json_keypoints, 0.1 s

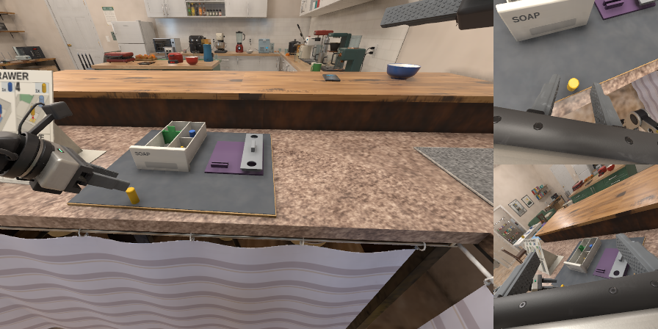R 428 -59 383, 64 76 -12, 68 -64 -36, 110. L 371 359 87, 59 -28 -76, -42 -91 0, 45. Camera 126 19 344, 80 18 -57, 22 -98 0
{"right": {"points": [350.7, -149.5, 397.3, 383.4, -17.3, 406.0, 472.1, -100.1, 359.5]}, "left": {"points": [299.6, 392.8, 178.0, 357.0, 330.1, 87.4, 384.3, 388.7, 87.2]}}

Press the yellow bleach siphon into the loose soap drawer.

{"right": {"points": [350.7, -149.5, 397.4, 383.3, -17.3, 406.1, 472.1, -100.0, 359.6]}, "left": {"points": [307.5, 389.4, 167.1, 367.5, 332.2, 76.4, 389.7, 379.9, 76.2]}}
